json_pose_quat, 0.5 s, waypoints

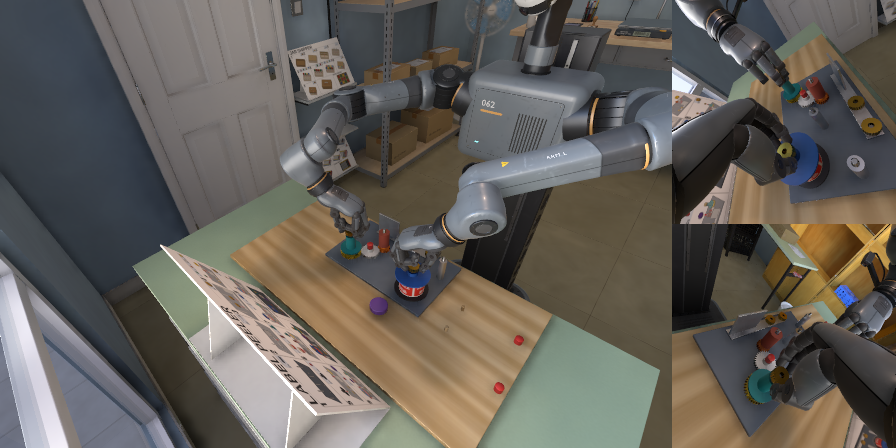R 572 -172 105, 1 0 -100, -44 90 0, 24, tips 17 26 123, 25 67 125, 6 66 124, -13 40 67. L 569 24 108, 0 0 -100, -27 96 0, 18, tips 17 -30 123, 25 -65 124, 6 -64 124, -13 -41 60. Base. Camera 1032 287 662, -52 -57 -64, -70 71 -6
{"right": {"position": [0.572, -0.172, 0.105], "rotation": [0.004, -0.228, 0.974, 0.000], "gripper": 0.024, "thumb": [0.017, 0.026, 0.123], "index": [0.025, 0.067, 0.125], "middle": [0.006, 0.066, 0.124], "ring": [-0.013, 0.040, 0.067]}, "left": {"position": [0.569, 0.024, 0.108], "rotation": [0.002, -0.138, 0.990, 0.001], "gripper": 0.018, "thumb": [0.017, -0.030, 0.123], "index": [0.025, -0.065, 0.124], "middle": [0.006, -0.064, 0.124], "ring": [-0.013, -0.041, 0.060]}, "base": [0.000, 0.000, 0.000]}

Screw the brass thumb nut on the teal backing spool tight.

{"right": {"position": [0.571, -0.172, 0.105], "rotation": [-0.002, -0.181, 0.983, -0.002], "gripper": 0.004, "thumb": [0.019, 0.047, 0.117], "index": [0.024, 0.055, 0.121], "middle": [0.006, 0.055, 0.120], "ring": [-0.013, 0.040, 0.064]}, "left": {"position": [0.571, 0.023, 0.109], "rotation": [0.000, -0.071, 0.997, 0.004], "gripper": 0.003, "thumb": [0.019, -0.050, 0.116], "index": [0.024, -0.053, 0.121], "middle": [0.006, -0.055, 0.120], "ring": [-0.013, -0.042, 0.057]}}
